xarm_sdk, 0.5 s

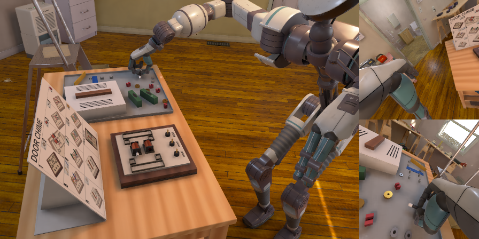R 422 -738 22, 1 0 -100, 72 -69 1, 0, tips 24 46 133, 28 69 136, 9 54 86. L 617 291 294, 0 0 -100, -100 -9 0, 119, tips 22 14 152, 30 -130 154, 6 -130 154. Base. Camera 1180 470 732, -54 -62 -57, -78 63 5
right.set_servo_cartesian([422.1, -738.1, 22.0, 179.7, -0.1, 46.2])
right.set_gripper_position(0)
right.move_thumb(24.0, 46.2, 133.1)
right.move_index(28.1, 68.8, 136.2)
right.move_middle(8.7, 54.1, 85.7)
left.set_servo_cartesian([617.1, 291.0, 294.4, -179.8, -0.1, -84.9])
left.set_gripper_position(850)
left.move_thumb(21.5, 13.6, 151.9)
left.move_index(29.9, -129.6, 153.6)
left.move_middle(5.8, -130.2, 154.5)
base.move(0.0, 0.0, 0.0)

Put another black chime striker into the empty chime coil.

right.set_servo_cartesian([469.2, -660.5, 53.5, 178.9, -0.8, 49.7])
right.set_gripper_position(2)
right.move_thumb(25.7, 55.4, 129.4)
right.move_index(29.1, 58.8, 130.4)
right.move_middle(8.7, 55.5, 79.9)
left.set_servo_cartesian([617.2, 291.1, 294.3, -179.8, -0.1, -84.9])
